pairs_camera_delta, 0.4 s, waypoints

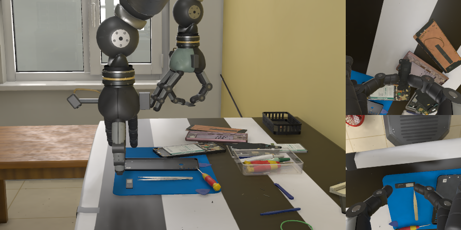R -100 87 968, 0 98 22, -5 -22 98, 38, tips 0 -29 145, 23 101 130, 0 27 146, -23 98 133. L 38 -28 1307, 0 97 23, 93 -8 35, 13, tips 0 16 128, 23 -91 138, 0 -14 131, -23 -91 138. Base. Camera 1051, 0 -97 -22

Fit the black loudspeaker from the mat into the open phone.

R: position x=+16 y=+17 z=+11 rotation rx=+0.0 ry=-1.0 rz=-0.2 grip=+1 thumb thumb_x=+0 thumb_y=+0 thumb_z=+0 index index_x=+0 index_y=+2 index_z=-2 middle middle_x=+0 middle_y=+0 middle_z=+0 ring ring_x=+0 ring_y=+5 ring_z=-5 | L: position x=+0 y=+0 z=+0 grip=-13 thumb thumb_x=+0 thumb_y=-1 thumb_z=-1 index index_x=+0 index_y=+0 index_z=+0 middle middle_x=+0 middle_y=+2 middle_z=-1 ring ring_x=+0 ring_y=+0 ring_z=+0 | base forward=+0 left=+0 turn_left=+0.0
